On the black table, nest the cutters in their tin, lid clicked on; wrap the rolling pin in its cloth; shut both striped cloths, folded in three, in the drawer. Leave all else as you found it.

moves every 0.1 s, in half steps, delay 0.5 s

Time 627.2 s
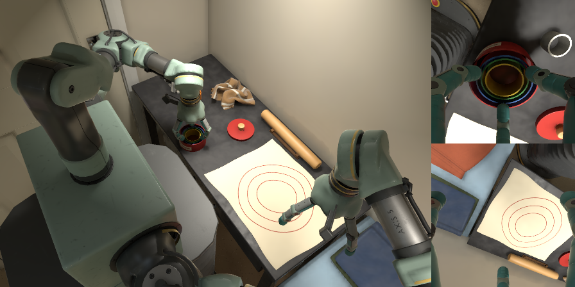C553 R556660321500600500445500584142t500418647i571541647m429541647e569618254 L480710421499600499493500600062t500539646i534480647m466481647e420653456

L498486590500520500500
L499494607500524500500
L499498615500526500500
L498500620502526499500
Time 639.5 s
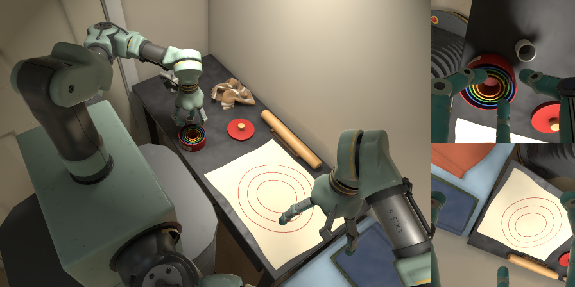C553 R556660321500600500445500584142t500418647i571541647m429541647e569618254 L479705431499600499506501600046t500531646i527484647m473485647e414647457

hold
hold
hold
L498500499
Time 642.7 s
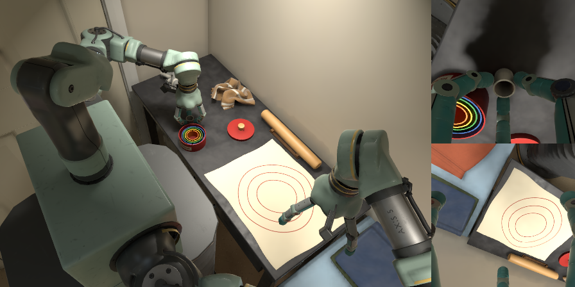C553 R556660321500600500445500584142t500418647i571541647m429541647e569618254 L477716441499600499483500598028t500523646i519489646m481489646e408651456

Lt500491497i490506495m510506495
Lt500493497
Lm508505496
Li492505496
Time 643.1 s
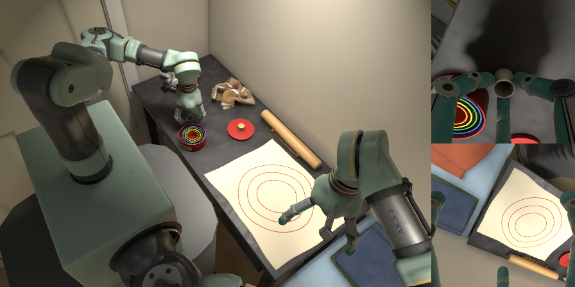C553 R556660321500600500445500584142t500418647i571541647m429541647e569618254 L477716441499600499483500598028t500523646i519489646m481490646e408651456

hold
hold
L499494498
L499488498
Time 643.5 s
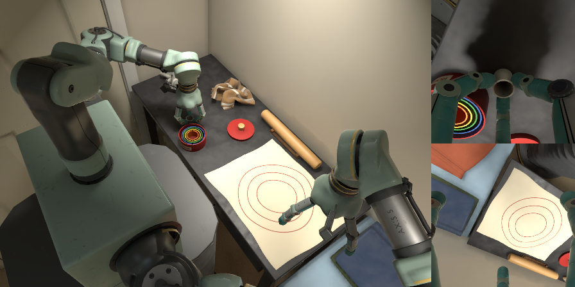C553 R556660321500600500445500584142t500418647i571541647m429541647e569618254 L477716441499600499483500598023t500520646i517490645m484491645e408651456

L499476498
L498466499
L497456497
L499450496
L500450492
L502454485
L503462470
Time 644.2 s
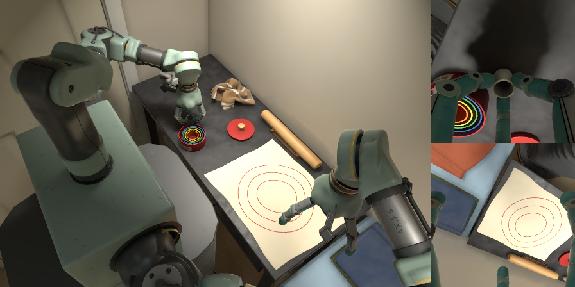C553 R556660321500600500445500584142t500418647i571541647m429541647e569618254 L477715441500600499483500598023t500520646i517490645m484491645e409650456

L507472454
L510482436
L511490424
L512494421
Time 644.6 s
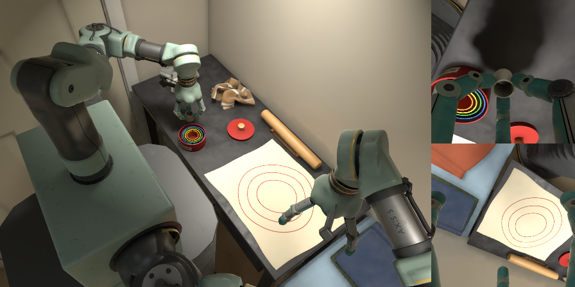C553 R556660321500600500445500584142t500418647i571541647m429541647e569618254 L477708441500600499483500598023t500520646i517490645m484491645e408647457

L509496424
L507496439
L505496453
hold
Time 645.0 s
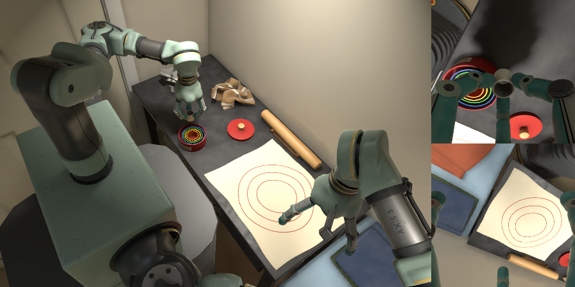C553 R556660321500600500445500584142t500418647i571541647m429541647e569618254 L478704435500600500483500598023t500520646i517490645m484491645e411647457

hold
hold
L499498496
hold
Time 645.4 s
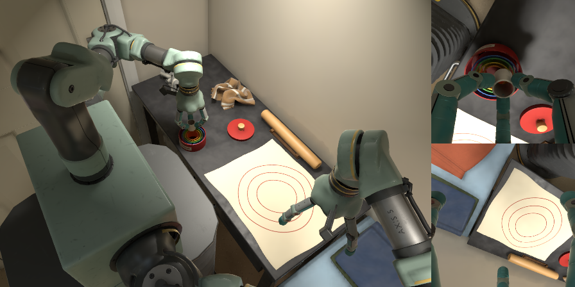C553 R556660321500600500445500584142t500418647i571541647m429541647e569618254 L480703425499600500483500598023t500520646i517490645m484491645e418649457

hold
L499500498
L499504498
L499508498
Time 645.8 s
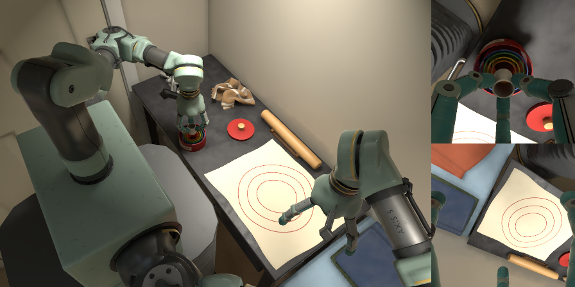C553 R556660321500600500445500584142t500418647i571541647m429541647e569618254 L480703421499600500482500598023t500520646i517490645m484491645e420650457

L498512499
L498516499
L498520499
L498522501
L500522500
L500522500t500493497i493506497m507504497
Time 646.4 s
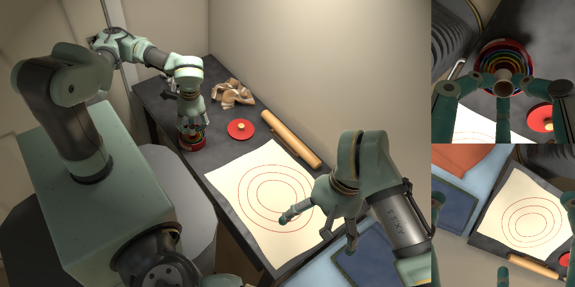C553 R556660321500600500445500584142t500418647i571541647m429541647e569618254 L480704421499600499483500598023t500520646i517490645m484491645e420651457

L499520498
L499514498
L499510498
hold
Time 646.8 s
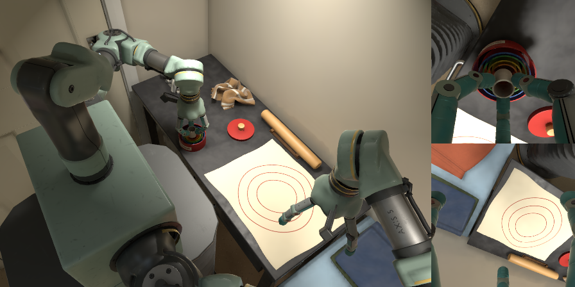C553 R556660321500600500445500584142t500418647i571541647m429541647e569618254 L480707421499600499483500598023t500520646i517490645m484491645e420652457

hold
hold
hold
hold
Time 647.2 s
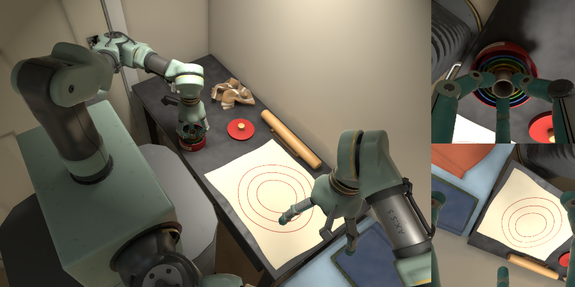C553 R556660321500600500445500584142t500418647i571541647m429541647e569618254 L480710421499600499482500598023t500520646i518491646m484490645e420654456

Li491505496
Lt500494498i493504497m505503498
Lt500498499i498501499m502501499
Lt500501500i501500500m499500500
Lt500502500i502499500m498499500
hold
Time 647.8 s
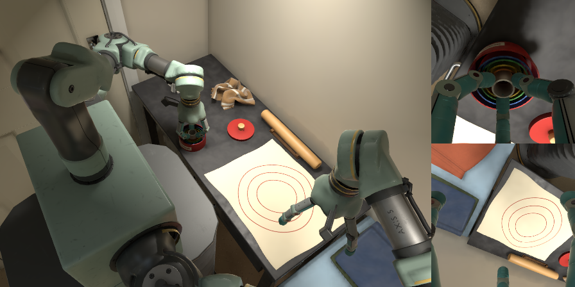C553 R556660321500600500445500584142t500418647i571541647m429541647e569618254 L480711421499600499483500598023t500520646i518491646m484490645e420654456

hold
Lt500502500i502499500m498499500
Lt500503500i503499500m497498500
Li503498501m497498501
Lt500502501m497499501
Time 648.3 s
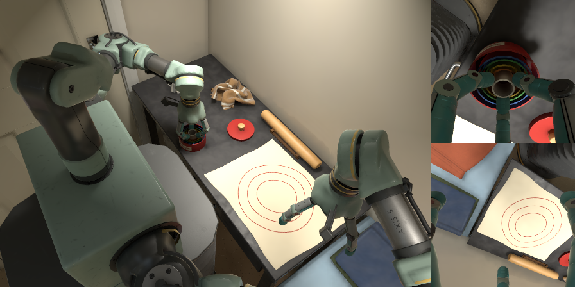C553 R556660321500600500445500584142t500418647i571541647m429541647e569618254 L480711421499600499483500598027t500522646i519489646m482490646e420654456

Lm498499501
Lt500501500
hold
hold
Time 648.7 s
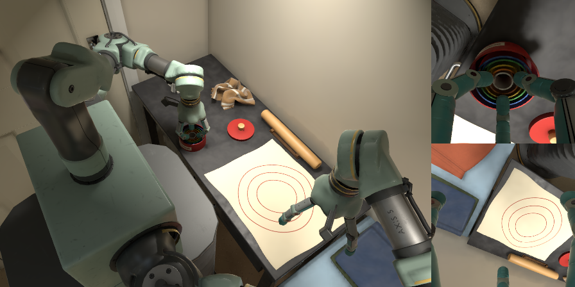C553 R556660321500600500445500584142t500418647i571541647m429541647e569618254 L480711421499600499483500598031t500524646i521489646m480488645e420654456

hold
L498492499
L499486498
L502476499
L509470502
L525468507
L545470512t500501500i501499500m499499500
L568478519
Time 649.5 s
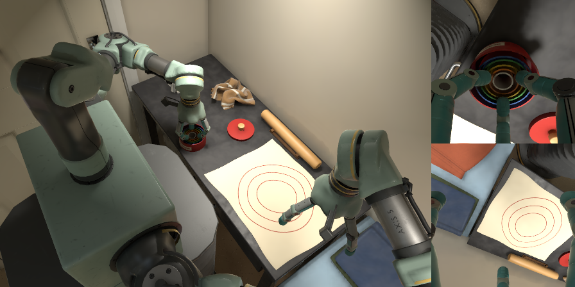C553 R556660321500600500445500584142t500418647i571541647m429541647e569618254 L480711421499600499483500598036t500526646i522487647m478487647e420654456

L589486526
L603494530
L612496531t500501500i501500500m499500500
L614496531
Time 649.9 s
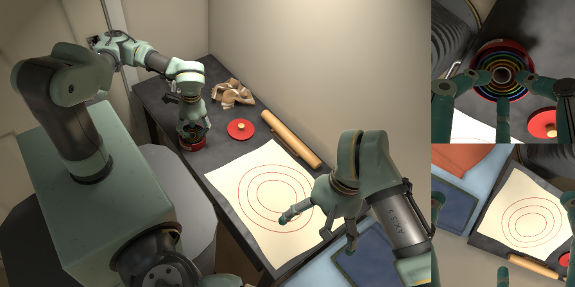C553 R556660321500600500445500584142t500418647i571541647m429541647e569618254 L482707421500600500483500598036t500526646i522487647m478487647e421653456

L612496531
L607496531
L598496527
L580496522
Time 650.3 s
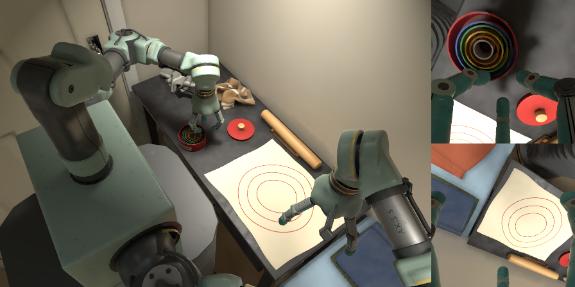C553 R556660321500600500445500584142t500418647i571541647m429541647e569618254 L493705425499600499482501598038t500527646i523486647m477486647e431652456

L557496516
L534496509
L516498504
hold
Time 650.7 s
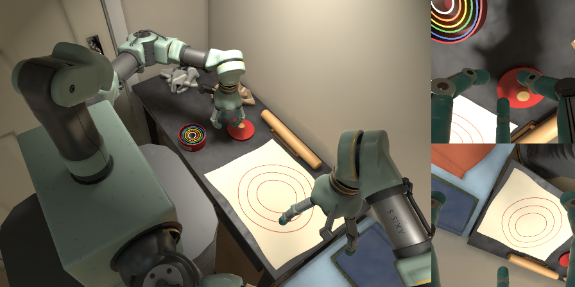C553 R556661321500600500445500584142t500418647i571541647m429541647e569618254 L511705430499600499483501598039t500528646i524486647m476486647e445651454

hold
hold
L498500501
L500506500
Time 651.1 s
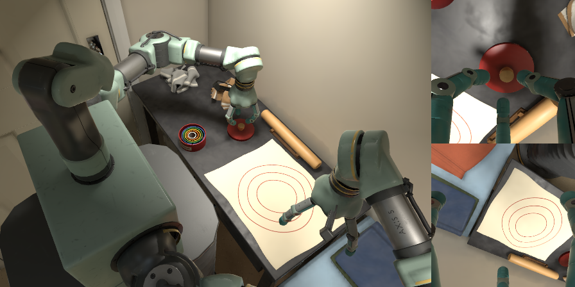C553 R556661321500600500445500584142t500418647i571541647m429541647e569618254 L521705433499600499482501598040t500528646i524486647m476486647e454650451

L500514500
L500522500
L500528500
L500532500
L500534500
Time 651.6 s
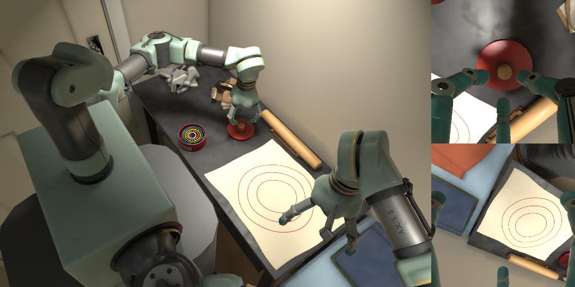C553 R556660321500600500445500584142t500418647i571541647m429541647e569618254 L522705433499600499483501598040t500528646i524486647m476486647e454650451

L500534500
L499532498
L499528498
L498520499
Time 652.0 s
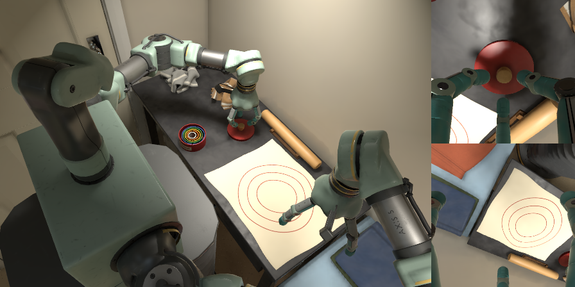C553 R556660321500600500445500584142t500418647i571541647m429541647e569618254 L523709433499600499483501598040t500528646i524486647m476486647e454652450

L498514499
L498508499
hold
hold
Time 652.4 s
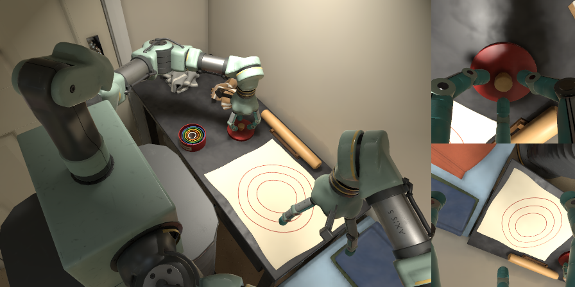C553 R556661321500600500445500584142t500418647i571541647m429541647e569618254 L523714433499600499483501598040t500528646i524486647m476486647e454655449

hold
Lt500498500i498501500m502501500
Lt500497499i494503498m505503498
Lt500491497i488507495m512507495
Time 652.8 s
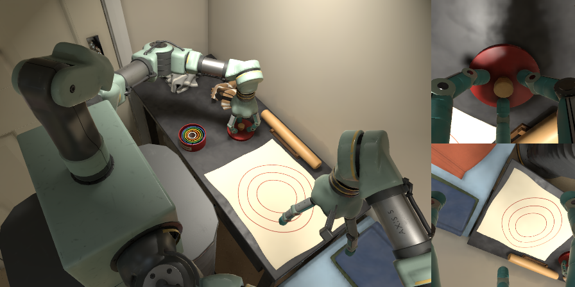C553 R556660321500600500445500584142t500418647i571541647m429541647e569618254 L523717433499600499483501598040t500528646i524486647m476486647e454657449

Lt500486495i482510492m518510492
Lt500492498i490506496m510506496
Lt500505502i505497503m495497503
Lt500499500i499501500m501500500
Lt500494498i493504497m507504497
Lt500490497i488506495m511506495
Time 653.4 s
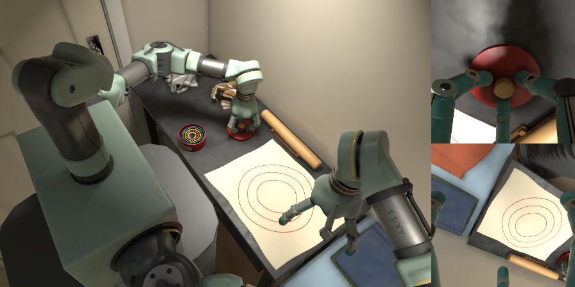C553 R556661321500600500445500584142t500418647i571541647m429541647e569618254 L523717433499600499483501598029t500524645i519490645m481489645e454657449

Lt500490496i487507493m513508494
Lt500490496
Lt500490495i487508493m513508493
hold
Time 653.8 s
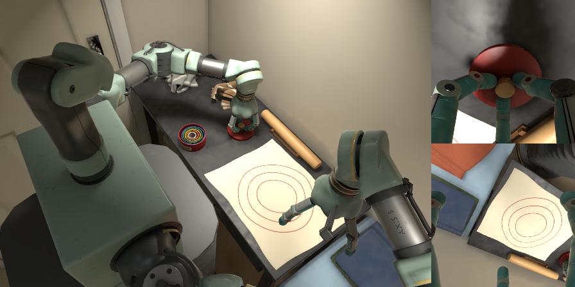C553 R556660321500600500445500584142t500418647i571541647m429541647e569618254 L523717433499600499483500598022t500521645i515491644m485491644e454657449

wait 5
L498492501
L498486501
L498476499
L498466499
L498456499
L498452499
L495450497
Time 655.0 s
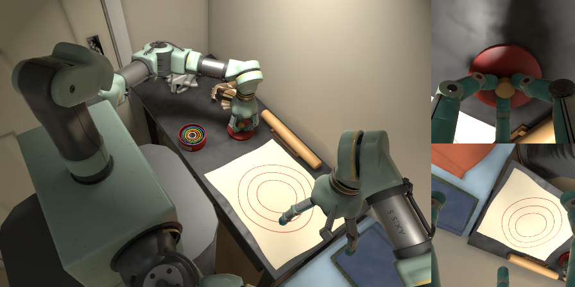C553 R556661321500600500445500584142t500418647i571541647m429541647e569618254 L523717433499600499482501598018t500519645i514492644m486492644e454657449

L491450497
L477458492
L461466489
L438478481
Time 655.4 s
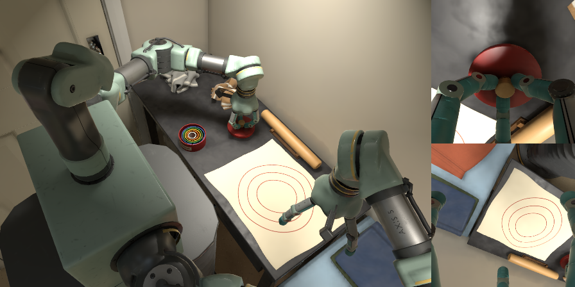C553 R556660321500600500445500584142t500418647i571541647m429541647e569618254 L523712433499600499482501598018t500519645i514492644m486492644e454655450

L422486475
L408494473
L403496470
L402498471
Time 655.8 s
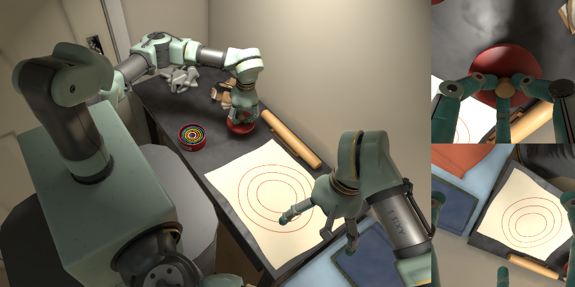C553 R556661321500600500445500584142t500418647i571541647m429541647e569618254 L522706433500600500483500598018t500519645i514492644m486492644e454651451

L401498469
L401500469
L401498469
L406498472
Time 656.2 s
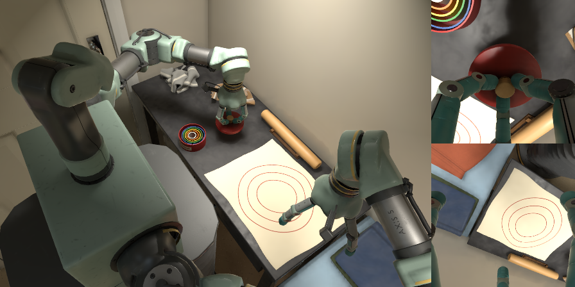C553 R556660321500600500445500584142t500418647i571541647m429541647e569618254 L512704430500600500483500598018t500519645i514492644m486492644e446650454

L413498474
L429498478
L447498483
L467498489
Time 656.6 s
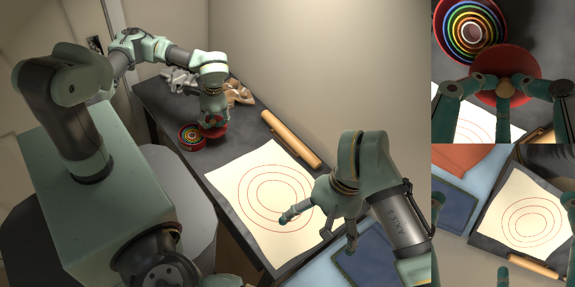C553 R556660321500600500445500584142t500418647i571541647m429541647e569618254 L496704425500600500482500598018t500519645i514492644m486492644e434651456

hold
hold
hold
hold
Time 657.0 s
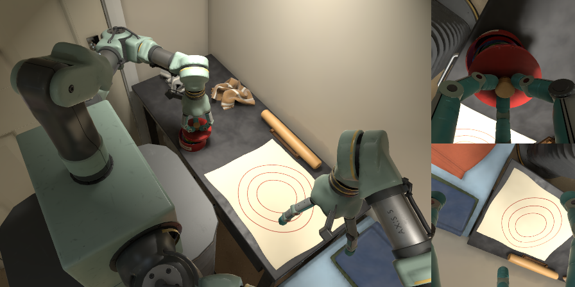C553 R556660321500600500445500584142t500418647i571541647m429541647e569618254 L483704422500600500483500598018t500519645i514492644m486492644e424651457

L498498499
L498500499
L498506499
L497510497
L497512497
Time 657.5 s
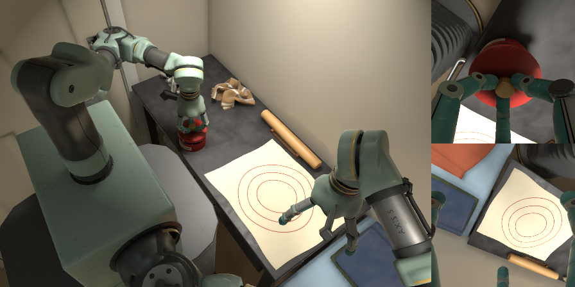C553 R556660321500600500445500584142t500418647i571541647m429541647e569618254 L480704421499600499483500598018t500519645i514492644m486492644e421650457

L497512497
L499512498
L499510498
L499510498
L499508498
L498508499
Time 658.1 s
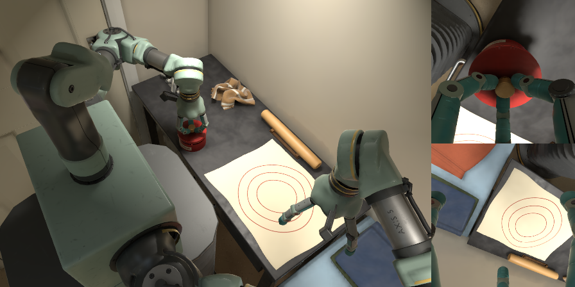C553 R556660321500600500445500584142t500418647i571541647m429541647e569618254 L480705421499600499482500598018t500519645i514492644m486492644e420651457

L498506499
L498504499
hold
hold
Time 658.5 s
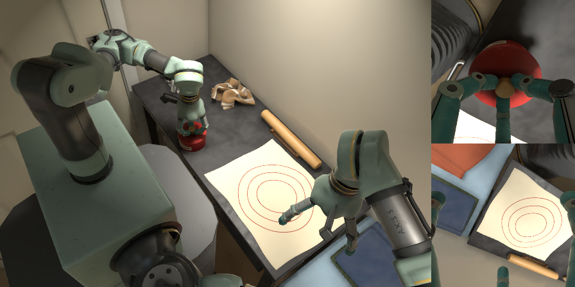C553 R556660321500600500445500584142t500418647i571541647m429541647e569618254 L480707421499600499483500598018t500519645i514492644m486492644e420652457

L498502499
hold
L498504499
L499506498
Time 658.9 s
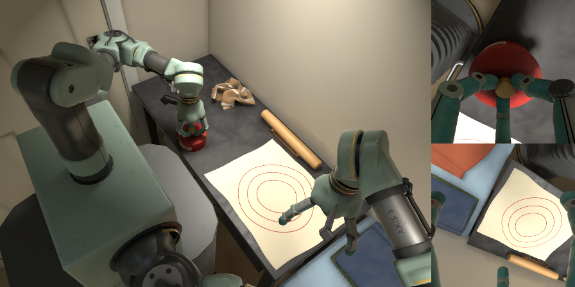C553 R556660321500600500445500584142t500418647i571541647m429541647e569618254 L480709421499600500483500598018t500519645i514492644m486492644e420653456

L499508498
L498510499
L498512499
L498514499
L498516499
L498518501
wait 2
L498516499
hold
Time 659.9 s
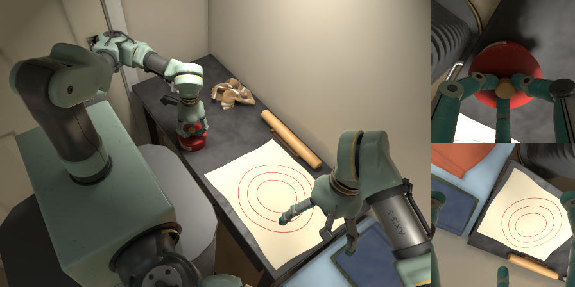C553 R556660321500600500445500584142t500418647i571541647m429541647e569618254 L480709420500600500482500598018t500520644i513493644m487492644e420653456

hold
L498514499
L498512501
L498508501
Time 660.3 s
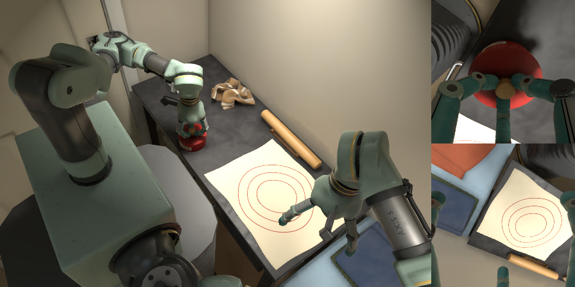C553 R556660321500600500445500584142t500418647i571541647m429541647e569618254 L480710420500600500482500598018t500520644i513493644m487492643e420654456

L498504501
L498500499
L498496499
L498490499
L498486499
L498484499
L498482499
L498484499
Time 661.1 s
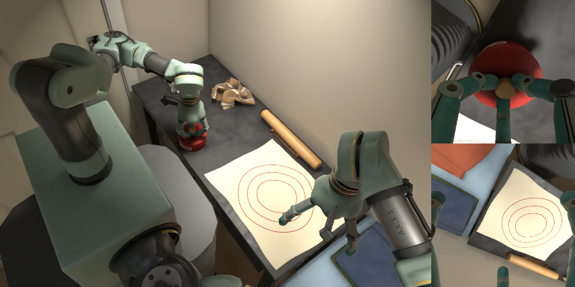C553 R556661321500600500445500584142t500418647i571541647m429541647e569618254 L480709420499600500482500598018t500520644i514493644m487492643e420653456

hold
L499490498
hold
hold
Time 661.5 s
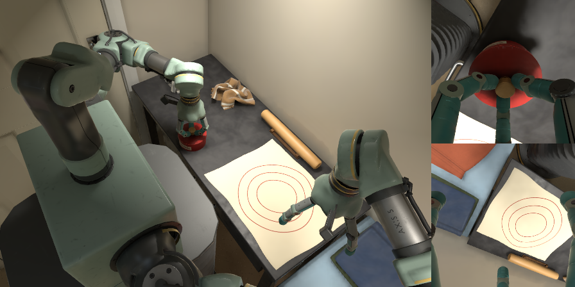C553 R556660321500600500445500584142t500418647i571541647m429541647e569618254 L480708421499600499483500598018t500520644i514493644m486492644e420653456

hold
hold
L499498498
L498500499
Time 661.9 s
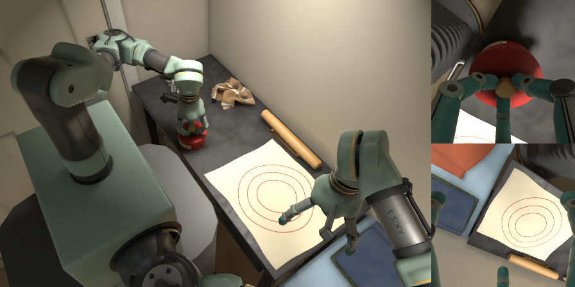C553 R556660321500600500445500584142t500418647i571541647m429541647e569618254 L480707421499600499482500598018t500520644i514493644m486492644e420652457

L498504501
L498508499
L498510499
L499510498
L499508498
L499506498
